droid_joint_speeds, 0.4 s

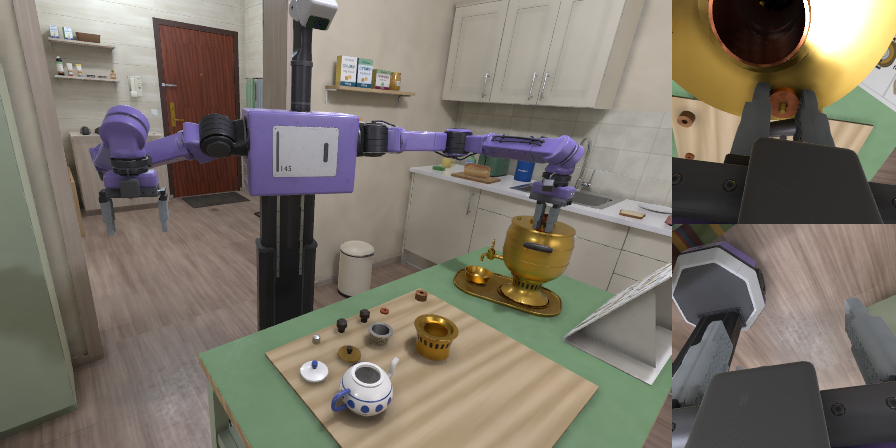R joints 142 115 54 132 -36 -148 83, 320 -430 283, 0 0 -100, 0 -100 0, 94. L joints 100 82 83 71 -52 -112 134, 462 621 268, 1 0 -100, 95 31 1, 23. Torso joints 839. Base. Camera 1149 -284 578, -88 34 -34, 34 94 6

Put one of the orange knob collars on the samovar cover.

[0.00, 0.00, 0.00, 0.00, 0.00, 0.00, 0.00, 0.00, 0.01, 0.00, 0.00, 0.00, 0.01, -0.02, 0.01, 0.63, 0.000, 0.000, 0.000, 0.000]
